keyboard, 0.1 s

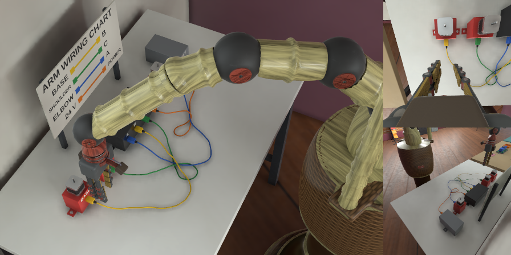R -268 1363 810, -2 100 0, 44 1 90, 36. Base. Camera 2338, -1 80 60, 100 1 0

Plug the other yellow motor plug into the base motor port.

> d7 r8 s4
